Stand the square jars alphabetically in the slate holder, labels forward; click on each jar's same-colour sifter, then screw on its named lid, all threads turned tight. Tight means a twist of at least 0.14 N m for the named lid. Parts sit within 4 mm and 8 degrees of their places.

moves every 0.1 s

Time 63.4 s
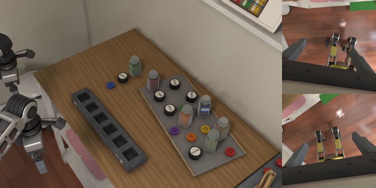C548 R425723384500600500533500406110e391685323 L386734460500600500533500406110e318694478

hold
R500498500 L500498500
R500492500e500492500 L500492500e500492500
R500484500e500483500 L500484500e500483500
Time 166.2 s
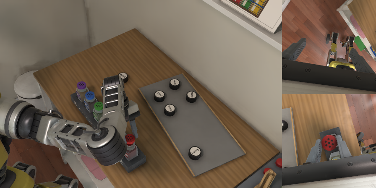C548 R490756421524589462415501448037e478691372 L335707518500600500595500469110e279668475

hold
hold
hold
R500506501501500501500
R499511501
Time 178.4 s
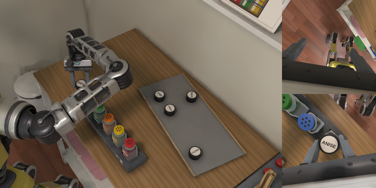C548 R437763494501595469400500497047e482707454 L335707518500600500595500469110e279668475

R499504501500551500500
R499504501500551500500
R499504502500551500500
R499504502500550500500
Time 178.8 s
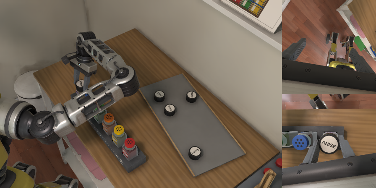C548 R436764494477595478431500572047e488707446 L335707518500600500595500469110e279668475

R500504502500550500500
R500504502500551500500
R501503503500551500500
R501502503500551500500
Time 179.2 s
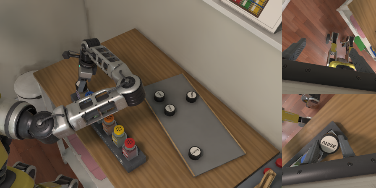C548 R435764495469595496488500599047e493707435 L335707518500600500595500469110e279668475

R502501502500550499500e504492481
R501501501500534500500
R501500501500514500500
hold
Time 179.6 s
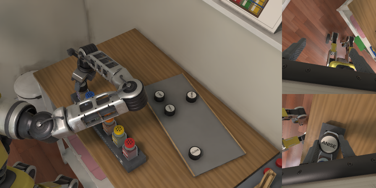C548 R436764495472595514544500590047e494706430 L335707518500600500595500469110e279668475

hold
R501500500500501500510
hold
R500500500500499499500
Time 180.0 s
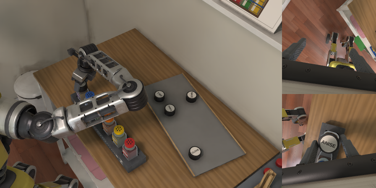C548 R436764495472595514545500589057e494706430 L335707518500600500595500469110e279668475

R499501500499488497500
R500501499499474495500
R501501499499460494500
R501500499500451492500
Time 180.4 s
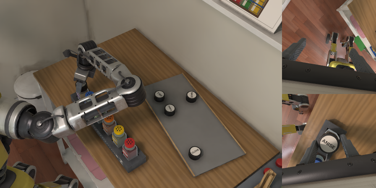C548 R436764495474596506520499598057e492705435 L335707518500600500595500469110e279668475

R501501498501447490500e489494523
R501501499503446490500
R501501499505446491500
R502501500506446493500
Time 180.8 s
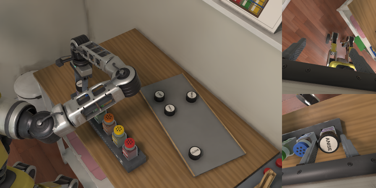C548 R437764495491599493438500578057e488704443 L335707518500600500595500469110e279668475

R501501501507446495500e498500504
R501501501507446496500
R500500500505446498500
R500500500502446500500e502505499
